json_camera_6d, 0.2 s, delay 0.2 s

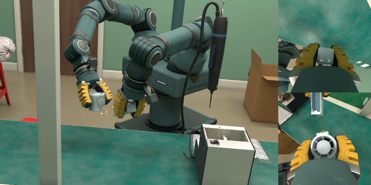R -135 30 1190, 39 87 -31, -77 13 -62, 52. L -35 56 1069, -26 83 49, -89 -1 -45, 27. Camera 615, 7 -92 -38
{"right": {"position": [-0.135, 0.030, 1.190], "rotation": [0.496, -0.483, -0.721, -0.774, 0.130, -0.620], "gripper": 0.052}, "left": {"position": [-0.035, 0.056, 1.069], "rotation": [0.366, 0.557, -0.746, -0.893, -0.014, -0.449], "gripper": 0.027}}

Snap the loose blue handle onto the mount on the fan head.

{"right": {"position": [-0.135, 0.030, 1.190], "rotation": [0.496, -0.484, -0.721, -0.774, 0.131, -0.620], "gripper": 0.043}, "left": {"position": [-0.037, 0.050, 1.068], "rotation": [0.441, 0.720, -0.536, -0.822, 0.083, -0.564], "gripper": 0.005}}
